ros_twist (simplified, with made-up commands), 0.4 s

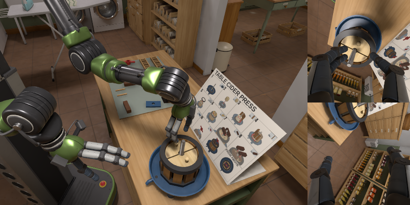R 458 -171 295, 76 10 -64, 63 8 77, 126, tips 0 -75 146, 12 74 147, -12 74 147. L 622 60 218, 2 -14 -99, 50 86 -11, 53, tips 0 36 146, 12 -34 147, -12 -34 147. Base. Camera 639 -407 773, -18 72 -67, 97 25 1

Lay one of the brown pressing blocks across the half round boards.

right_twist: {linear: {x: 0.000, y: 0.001, z: 0.000}, angular: {x: 0.00, y: 0.00, z: 0.00}}
right_gripper: {position: 0.126}
right_thumb: {thumb_x: 0.000, thumb_y: 0.000, thumb_z: 0.000}
right_index: {index_x: 0.000, index_y: 0.000, index_z: 0.000}
right_middle: {middle_x: 0.000, middle_y: 0.000, middle_z: 0.000}
left_twist: {linear: {x: 0.047, y: 0.059, z: 0.021}, angular: {x: -0.69, y: -0.46, z: 1.29}}
left_gripper: {position: 0.103}
left_thumb: {thumb_x: 0.000, thumb_y: 0.035, thumb_z: 0.001}
left_index: {index_x: 0.000, index_y: -0.035, index_z: 0.001}
left_middle: {middle_x: 0.000, middle_y: -0.034, middle_z: 0.001}
cmd_vel: {linear: {x: 0.000, y: 0.000}, angular: {z: 0.000}}
